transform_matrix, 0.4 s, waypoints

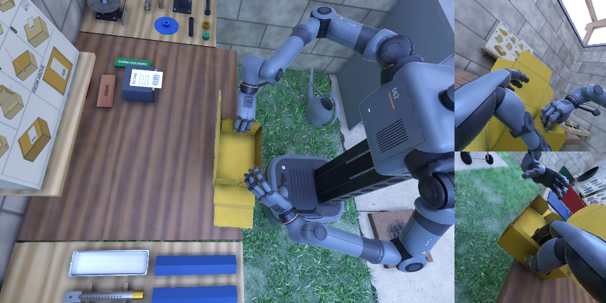R 535 -106 806, 10 5 -99, 4 100 5, 9, tips 17 46 120, 26 72 124, 6 72 124, -15 70 120. L 469 118 878, 11 -99 -13, -89 -4 -46, 96, tips 17 24 116, 30 -116 117, 6 -118 119, -19 -117 115. Base. Camera 739 359 1636, -16 -38 -91, -99 3 16
right matrix: -0.994 0.040 0.097 0.535 0.044 0.998 0.047 -0.106 -0.095 0.051 -0.994 0.806; gripper: 0.009; thumb: 0.017 0.046 0.120; index: 0.026 0.072 0.124; middle: 0.006 0.072 0.124; ring: -0.015 0.070 0.120
left matrix: -0.444 -0.889 0.111 0.469 -0.165 -0.040 -0.985 0.118 0.881 -0.456 -0.129 0.878; gripper: 0.096; thumb: 0.017 0.024 0.116; index: 0.030 -0.116 0.117; middle: 0.006 -0.118 0.119; ring: -0.019 -0.117 0.115
base: 0.000 0.000 0.000

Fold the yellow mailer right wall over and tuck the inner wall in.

right matrix: -0.994 0.048 0.098 0.535 0.053 0.998 0.046 -0.104 -0.095 0.051 -0.994 0.806; gripper: 0.000; thumb: 0.021 0.067 0.109; index: 0.025 0.055 0.119; middle: 0.006 0.064 0.121; ring: -0.015 0.065 0.119
left matrix: -0.432 -0.895 0.109 0.469 -0.165 -0.041 -0.985 0.118 0.886 -0.444 -0.130 0.878; thumb: 0.017 0.023 0.117; ring: -0.019 -0.118 0.115
base: 0.000 0.000 0.001
